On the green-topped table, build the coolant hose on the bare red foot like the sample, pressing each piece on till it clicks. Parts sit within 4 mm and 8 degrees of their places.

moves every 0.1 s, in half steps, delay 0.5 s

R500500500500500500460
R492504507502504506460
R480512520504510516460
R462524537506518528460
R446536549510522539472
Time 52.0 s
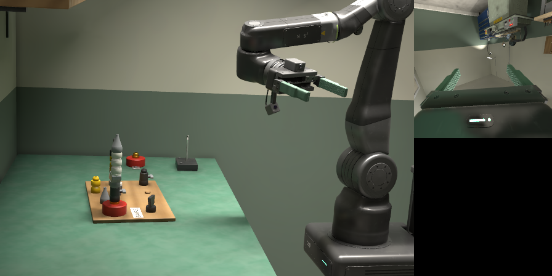C513 R564558613563517424577498564110e608507683

R434542560516522550500
R428544566520520555500
R428544571525516557500
R427546573529512557500
R425546574531506557500
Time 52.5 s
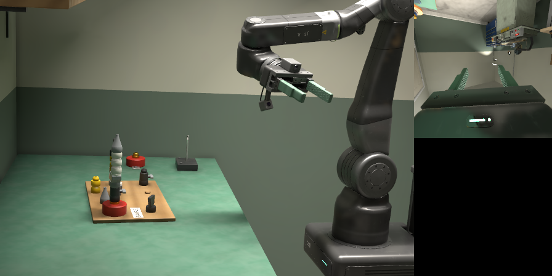C513 R556563620550531419583511555070e613507684

R423546577534500554500
R424546578538494552500
R423546581540490552500
R424544583540486547500
R422544585543482542500
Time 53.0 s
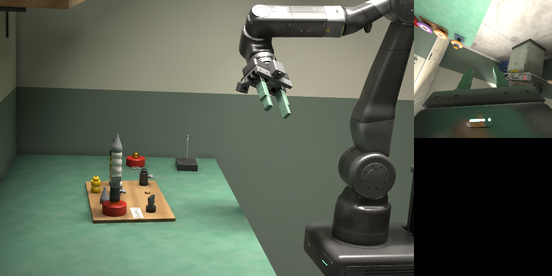C513 R539573638517563424578538550046e618508684

R422544585544480539500
R424542585543480536500
R424540585541478530500
R424540583539478526500
R425542582536478523500
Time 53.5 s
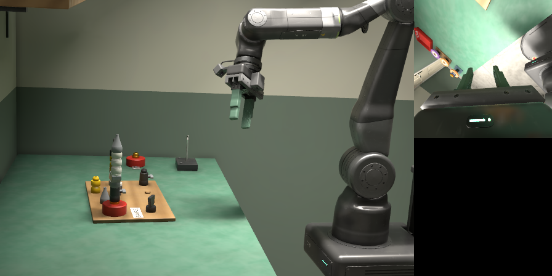C513 R519585660488586451552547571046e616508683

R427542581535478519500
R427542581531480516500
R429544579526484514500
R430546578521486512500
R432546576518488508500
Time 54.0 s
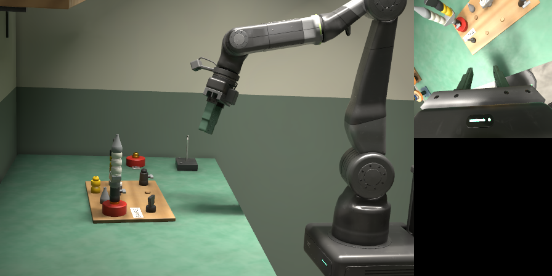C513 R497598685468593483522525594046e601507682

R436550570515492505500
R443552561510496503500
R459548545
R477540525
R491528512
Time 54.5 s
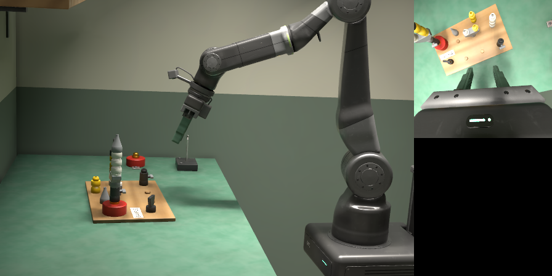C513 R478609707460591498505504600046e580510684

R501520502
R502512499
R502508499
R502504499
hold
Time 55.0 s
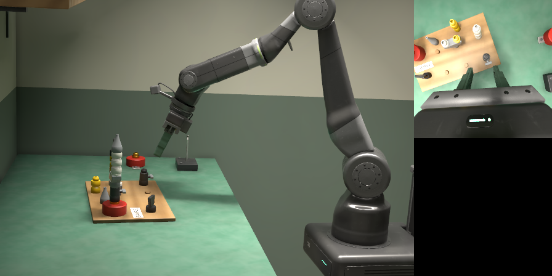C513 R469621718459591501503500600046e565516689

hold
hold
hold
hold
R504496499
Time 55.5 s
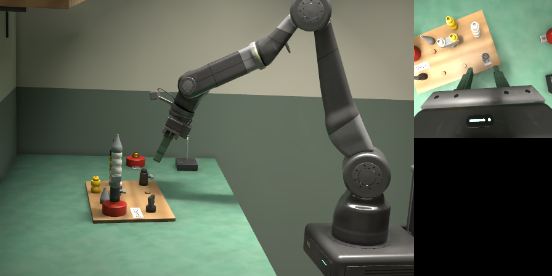C513 R469624718459591501503500600046e563516689

hold
R504498499500498500500
hold
R502498499
R497500499
R480508503500498500500
R463520509500496500500
R453540513501494502500
R459552510501494502500
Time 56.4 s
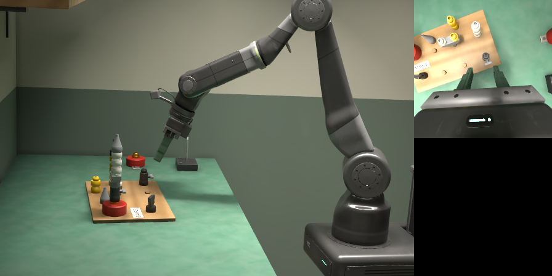C513 R469623718459591501502500600046e564516689

R476550504
R494538500500498500500
R502526499
R504518501
R502512499
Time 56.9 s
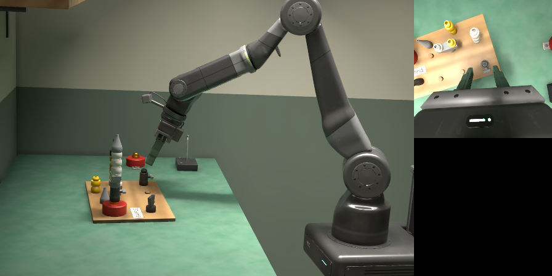C513 R461630720458591500499500600046e552522691

R502506499
hold
R504500499
hold
hold
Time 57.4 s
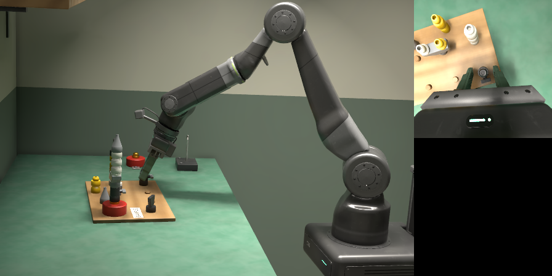C513 R459638720459591499498500600046e548524692

R502498499500500500460
R502498499500500500460
R502498499500500500460
hold
R502498499501500502473
hold
R502494499
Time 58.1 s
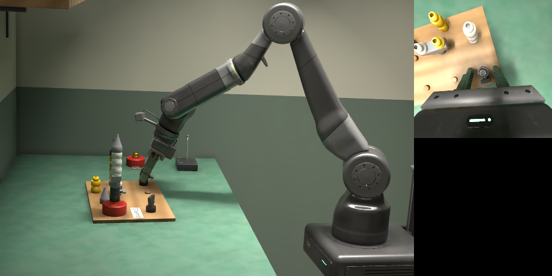C513 R459640720459591499498500600046e547525693

R502476499
R501456504
R496440525
R490438550500502500500
R485446576500504500500
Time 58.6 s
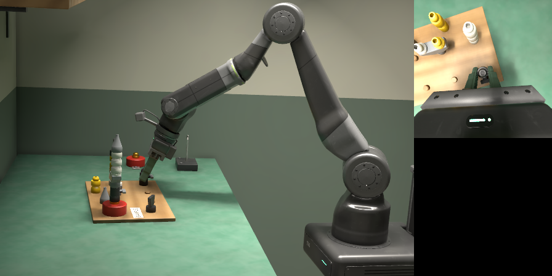C513 R459639720458591499498500600022e548525693

R483460593500506500500
R481470600500506500500
R480476603502506499500
R480480603502508499500
R480484603500508500500
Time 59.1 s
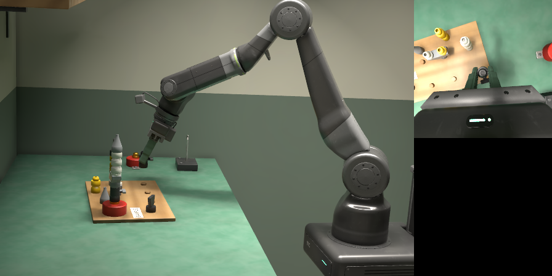C513 R457625730458591500499500600022e552522696

R480488603501506502500
R482492602501506502500
R483500593
R485510578501504502500
R492520548
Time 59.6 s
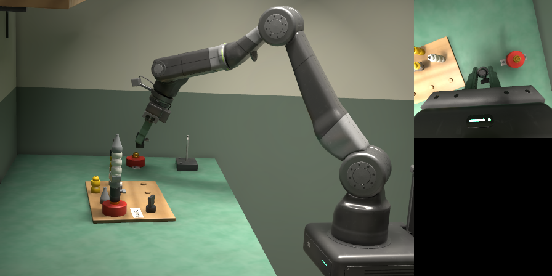C513 R452620756459591502505500600022e547527706

R497524520
R500520506502500499500
R503514501
R501508497
R503504497
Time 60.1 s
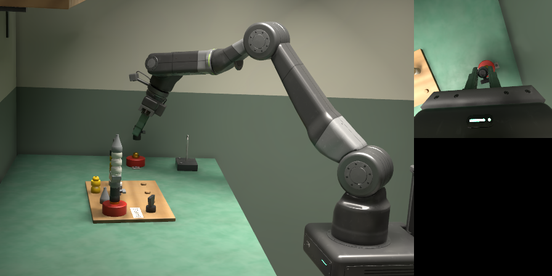C513 R447622781458591503509500600022e539540721

hold
R502498499
R502498499
hold
R501500497
